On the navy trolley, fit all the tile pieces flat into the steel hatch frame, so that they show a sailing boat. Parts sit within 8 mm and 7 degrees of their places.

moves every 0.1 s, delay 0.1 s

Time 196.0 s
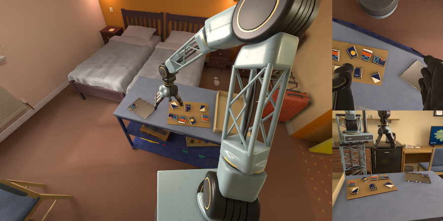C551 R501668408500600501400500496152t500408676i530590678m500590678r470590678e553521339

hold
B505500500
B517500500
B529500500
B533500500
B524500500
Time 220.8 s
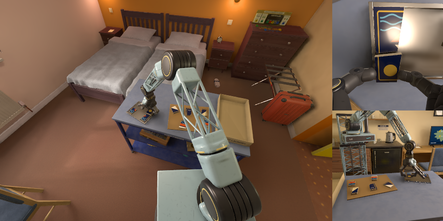C551 R464730444500600506421496561043t500464658i530626655m500531660r470627655e510575378

R501505500
R500505500
R500504500
R501504500
R501503500
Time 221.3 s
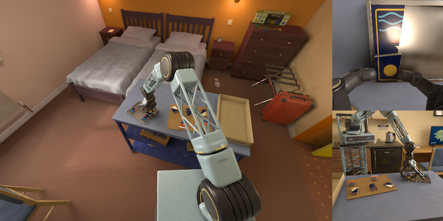C551 R464732443500600506421496561043t500464658i530626655m500531660r470627655e509577378

R501503500
hold
R500499500
hold
hold
hold
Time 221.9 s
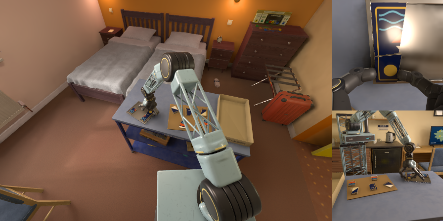C551 R464733444500600506421496561043t500465658i530626655m500531660r470627655e509578379

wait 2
Rt500506498m500490497
Rt500502499m500497499
Rt500500501m500501500
hold
Rt500499502m500502500
Rt500498503
hold
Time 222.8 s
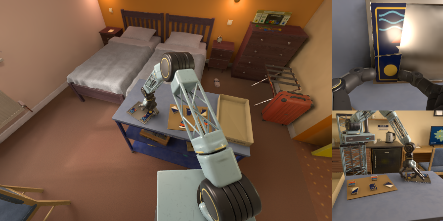C551 R464733444500600506421496561045t500464659i530626655m500532660r470627655e509577379

R500499499
R500499499t500499501
R500497500t500499500
R501494500500501500500
R506491501500506500500m500502500r500499501
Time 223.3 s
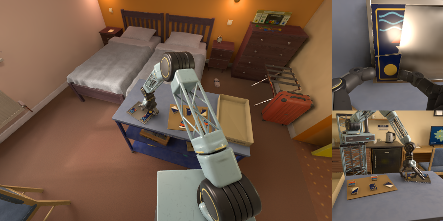C551 R464732443500600506421496561046t500463661i530626655m500532660r470627655e509577378

R512491502499513500500t500500498i500499501
R521491503499523500500
R529490505500532500500r500499501
R535490505500539500500t500500499i500499501
R539492505499543500500
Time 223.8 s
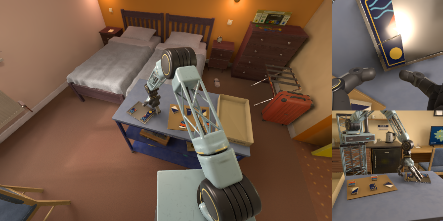C551 R474727445501600505450496587048t500463659i530625656m500534660r470626656e510572376

R540494506500544501500
R540496506500544501500
R540498506500544500500
R539500507500544500500
R539503506501544500500
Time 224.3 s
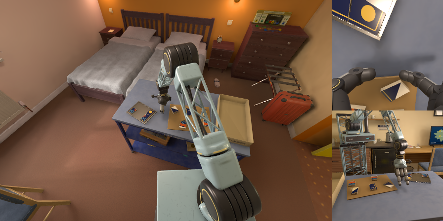C551 R495725448503600503530497595048t500463659i530625657m500534660r470625656e512568375

R539505505501544500500
R537506505501541500500
R533507505501536500500
R525508503500527500500
R516508502500518500500
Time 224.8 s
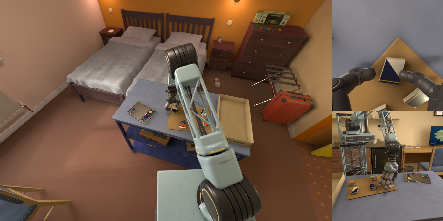C551 R514728451503600501587496550048t500463659i530625657m500534660r470625656e512570376

R508505501
R503501500501502499500
hold
R499500500500500500500
hold
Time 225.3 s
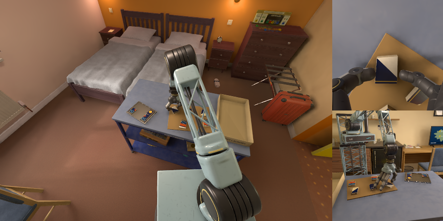C551 R517730452504600502592496540048t500463659i530625657m500534660r470625657e512572377

hold
R500501499
R500503498
R500505498
R500505498
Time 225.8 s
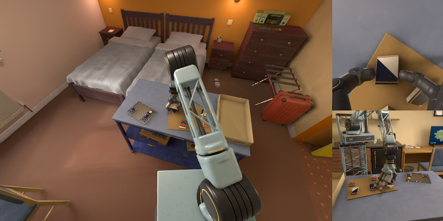C551 R517731451503600501592496540048t500463659i530625657m500534660r470625657e512572377

R500505499
R500504500
hold
R500501500
hold
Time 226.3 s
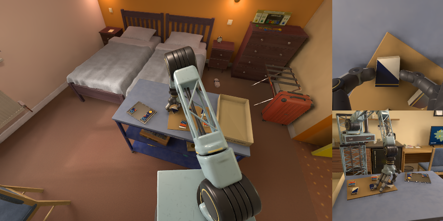C551 R517733451503600501592496540048t500463659i530625657m500534660r470625657e512574378

R501500500
hold
hold
R500499500
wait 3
Rt500503499m500496500
Rt500504499m500495500
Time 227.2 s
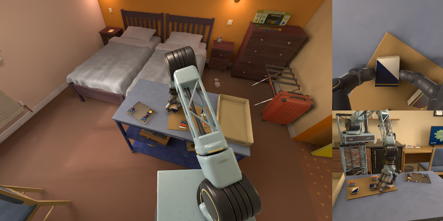C551 R517733451503600501592496540048t500463659i530625657m500534660r470625657e512574378

Rm500495500
Rt500499500m500499500
Rt500502500i500498502m500494498r500498502
Rt500506498i500493506m500488495r500494505
Rt500509497m500483493r500491508
Ri500492506m500484493r500491507
Rt500509496i500492506m500483493r500492506
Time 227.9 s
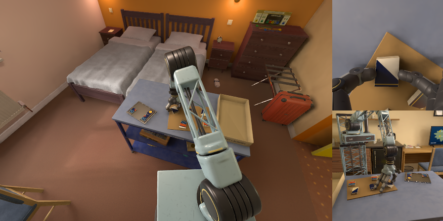C551 R517733451503600501592496540044t500464658i530620661m500531660r470620661e512574378

R500499500i500492506r500492506
R500497500i500492505r500492506
R500494499t500510496i500492505m500484493r500492505
R500489499i500492505r500493505
R500485500i500492505r500494503
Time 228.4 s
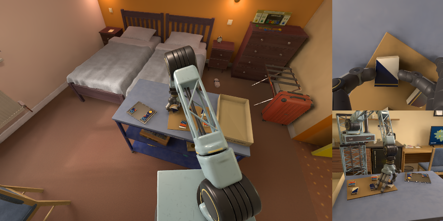C551 R517731451504600501592496540044t500464659i530608669m500531660r470611668e512573378

R500487500i500492505r500494504
R500493500i500493503r500497502
Rr500496502
Ri500497501r500499500
Ri500497501
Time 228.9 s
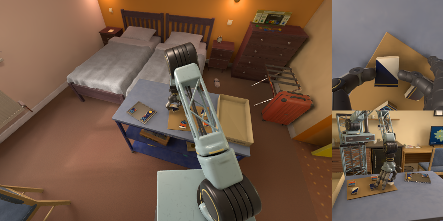C551 R517727451503600501592496540044t500464659i530597675m500531660r470602674e513569376

Rr500498501
Ri500507497r500507496
Ri500510495r500509494
hold
Ri500509494r500509494
Ri500509494r500509494
Ri500509494r500509494
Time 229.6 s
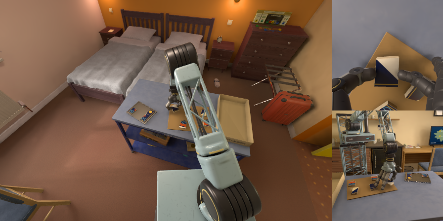C551 R517727451503600501592496540044t500464659i530605671m500531660r470611667e513570376

Ri500509494r500508494
Ri500509494r500504496
hold
hold
R495497500500494500500i500507494r500505495
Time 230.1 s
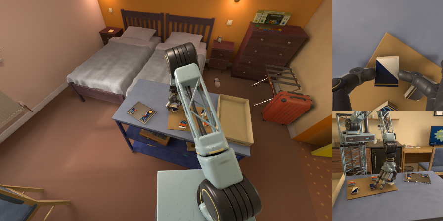C551 R517727451503600501592496540044t500464659i530619662m500531660r470621660e513570376

R487495500500488500500
R477494499500480500500
R468494499500472500500
R462494499500465500500r500501500
R459495498499462500500
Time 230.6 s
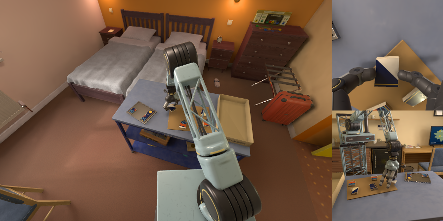C551 R508725451503600502577496564044t500464659i530626656m500531660r470626655e511568375

R458497498499462501500
R457498499500462501500
R458499499500461501500
R458500498500461501500
R458502499500462501500
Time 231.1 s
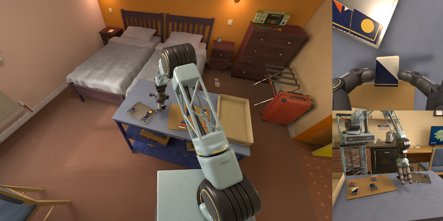C551 R485723450501600503516497599044t500464659i530626656m500531660r470626655e509569374

R458504498499462500500
R457505499499461500500
R457506499500462501500
R461507499500464501500
R465506498500468501500
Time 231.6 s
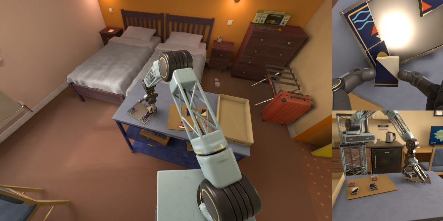C551 R463725449499600502447498585044t500464659i530626656m500531660r470626655e507576377

R473506499500476501500
R483506499500485501500
R493503500500493500500
R498501500
hold
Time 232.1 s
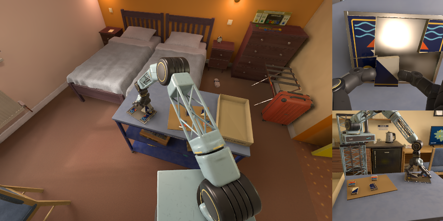C551 R450728448498600501419498558044t500464659i530626656m500531660r470626655e505583379

hold
R501500500501500501500
R501501500
R502503500
R502505500
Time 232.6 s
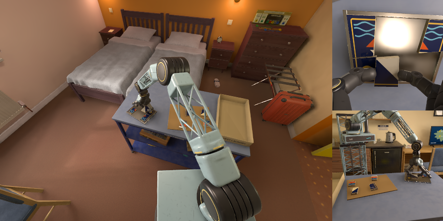C551 R450729449498600502418497558044t500464659i530626656m500531660r470626655e505583379

R501505500
R501503499
R501502499
R501503499
R501505499
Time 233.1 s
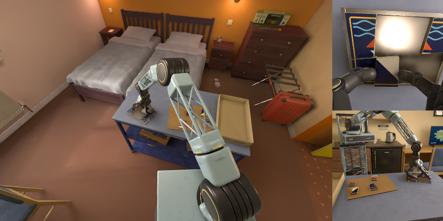C551 R451731449498600502419497558044t500464659i530626656m500531660r470626655e505584380

hold
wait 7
Rt500507498m500489496
Rt500502499m500497499
R500499500t500500501m500501500
Rt500499500
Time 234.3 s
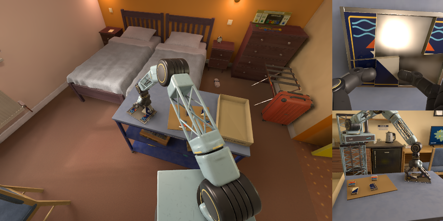C551 R451732448498600502419497558044t500464659i530626656m500531661r470626655e505585380

Rt500499501m500502500
Rm500504500
Rt500499501i500499501r500499501
Rt500499500m500502500
R500498500
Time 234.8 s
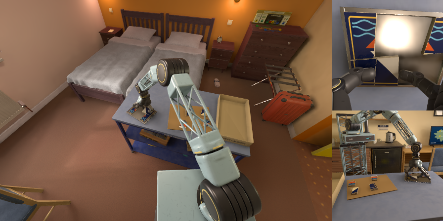C551 R451732448498600502419497558048t500463659i530626656m500534661r470626656e505585380

R500495500
R503492500t500500499
R511492499500498500500
R521493499500497500500
R536492498500495500500r500499501
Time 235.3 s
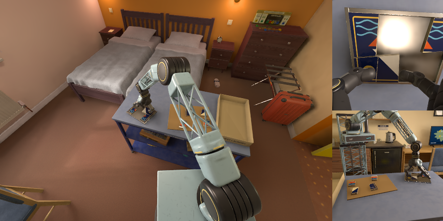C551 R453730448498600502418497557049t500463659i530625657m500535661r470626656e507582380

R549491497500493500500
R558491497500492500500
R562492497500492500500
R562494496499491500500
R562496496499491499500
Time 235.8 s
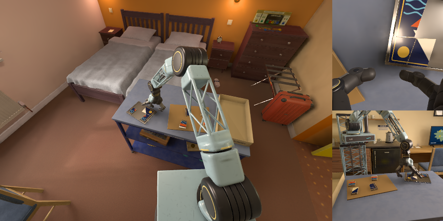C551 R478725447497600503411496546049t500463658i530625657m500535661r470625657e524572380

R563498497499491499500
R563500496499492500500
R563501496499492500500
R562502497500491500500
R562504496500491499500
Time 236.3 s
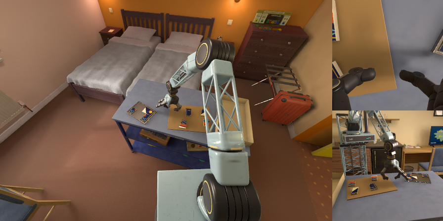C551 R512725445497600502405497531049t500463658i530625657m500535661r470625657e547566380

R561506496499492499500
R557507497499493500500
R550508497500493500500
R536508498500495500500
R522506499500497500500
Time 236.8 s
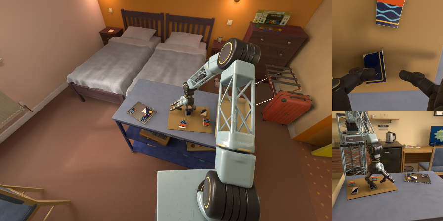C551 R542728444498600501401497516049t500463658i530625657m500535661r470625657e569567378

R510503500
hold
hold
hold
hold
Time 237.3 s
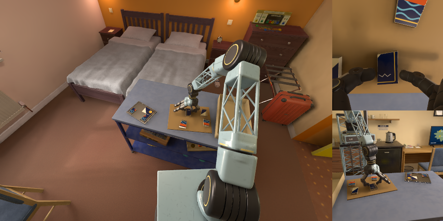C551 R548729443497600501401497514049t500463658i530625657m500535661r470625657e574568378

hold
R500502499500499500500
R500504499500497500500
R500505498500497499500
R500505498500497499500
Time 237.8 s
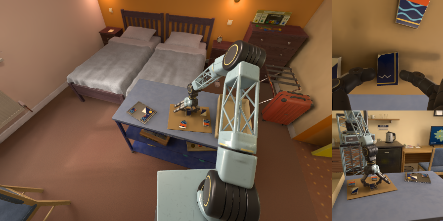C551 R548731443498600501401498511049t500463658i530625657m500535661r470625657e573569379

R499505498500497500500
R500505500
R501503500
R500501500
hold
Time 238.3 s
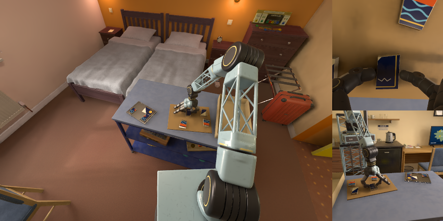C551 R548733443498600501400498508049t500463658i530625657m500535661r470625657e573570379

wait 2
Rt500504499m500496499
Rm500495499
hold
Rm500495500
Rt500505500m500501500
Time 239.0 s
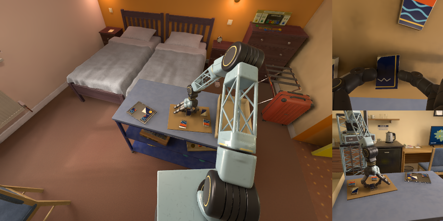C551 R548733443498600501400498508042t500466658i530625657m500531660r470625657e573570379

Ri500499501m500496499
Rt500508498i500496504m500490496r500496503
Rt500510496i500492507m500483493r500492507
Ri500491507m500482493r500492507
Ri500492507r500492506
Ri500492506r500492506
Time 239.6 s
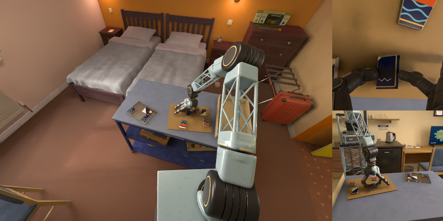C551 R548733443498600501400498508041t500468658i530619662m500532660r470619662e573570379

Ri500492505m500482492r500492505
Ri500492505r500492505
Ri500493505r500492505
Ri500492505r500492505
R499501500i500494504r500493504
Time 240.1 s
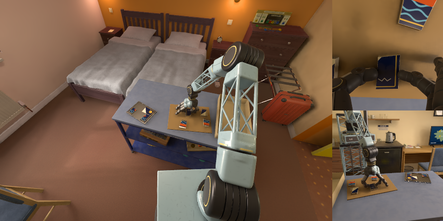C551 R548733443498600501400498508041t500468658i530607670m500532661r470607670e573570379

Ri500499500
Ri500500499
Rr500497501
Ri500496502r500496502
Ri500494503
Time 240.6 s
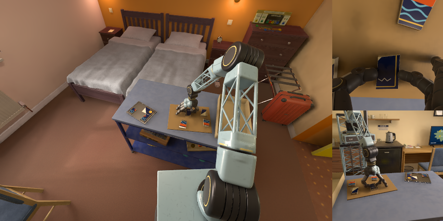C551 R548733443498600501400498508041t500468658i530603673m500532661r470601674e573570379

R500500500i500493503r500495502
R500498500
R501494500
R501491499i500497502r500496502
R500489500
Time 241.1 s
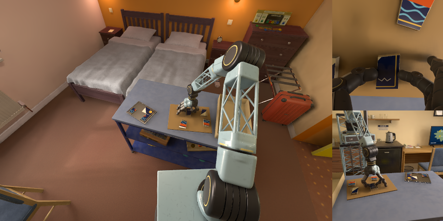C551 R548731443498600501400498508041t500467659i530596675m500532661r470596675e573569379

R497489500
R491491502500502500500
R480493504500503500500
R465495506500505500500
R453495508500506500500
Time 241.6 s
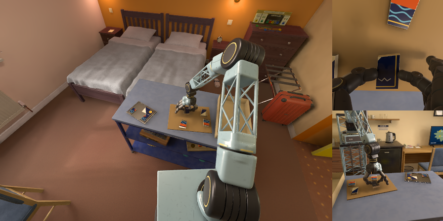C551 R542727444498600501401498511041t500467659i530595677m500532661r470594677e571566378

R445495509500507499500
R441495510500508499500
R439495510500509500500
R440496510500509500500e463508505
R441497510500508500500e463510504
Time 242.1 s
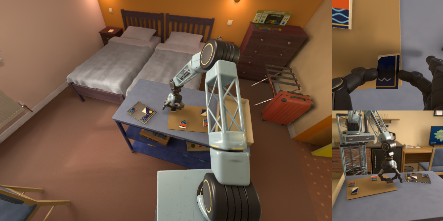C551 R512724448498600501403498526041t500467659i530595677m500532661r470594677e550567381

R440498510500508500500
R439499510501508501500
R440500510501508500500
R441502510500508500500
R440502510500508500500
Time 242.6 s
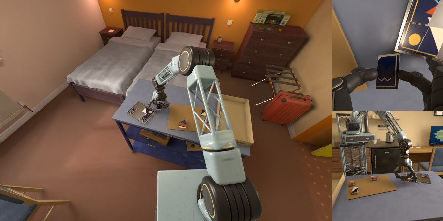C551 R480724454499600501409499540041t500467659i530595677m500532661r470594677e529574383

R440503510501508500500
R441503510501508500500
R441504510501508501500
R442505510501508501500
R445506509501508500500
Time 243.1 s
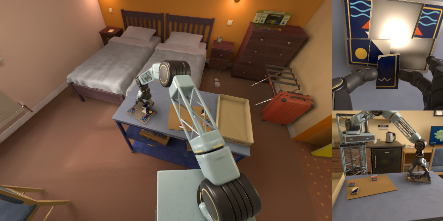C551 R449725459499600501416498554041t500467659i530595677m500532661r470594677e507588382

R452506507501507500500
R465505505501505501500
R480503504
R492501503501501500500
R497501501
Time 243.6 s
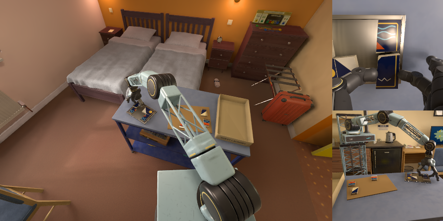C551 R429728462499600502421498562041t500467659i530595677m500532661r470594677e492604380

R500500500
R501500499500500501500
R501499500
R501500500
R500502501
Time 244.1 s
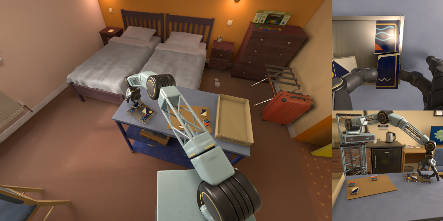C551 R429728462498600502421498562041t500467659i530595677m500532661r470594677e492605380

R500504501499500500500
R500505500
R501505500
R500503500
R500502500
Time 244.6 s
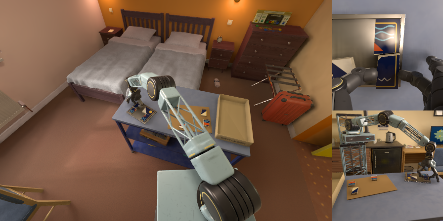C551 R429731462499600501421498562041t500467659i530595677m500532661r470594677e492608380

R500503499
R500503499
R500503500
R500503501
R500504501
